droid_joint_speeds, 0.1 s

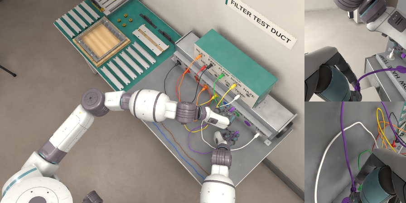R joints 130 46 -100 83 81 -30 -78, 1013 -246 76, 87 -20 -46, 2 92 -38, 0, tips 20 45 153, 24 73 155, 9 56 78. L joints 133 13 -84 71 61 -37 -37, 1022 -174 273, 88 4 -47, -5 100 1, 0, tips 20 -44 153, 26 -72 155, 9 -55 78. Torso joints 268. Base. Camera 546 -370 1479, 18 37 -91, 75 -65 -12

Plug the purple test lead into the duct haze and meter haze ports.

[-0.17, -0.25, 0.16, -0.54, 0.45, -0.05, -0.64, 1.00, 0.000, 0.000, 0.000, 0.000, 0.000, 0.000, 0.000, 0.000, 0.000, -0.04, -0.30, 0.08, -0.78, 0.74, 0.14, -1.00, 1.00, 0.000, 0.000, 0.000, 0.000, 0.000, 0.000, 0.000, 0.000, 0.000, 0.002, 0.000, 0.000, 0.00]
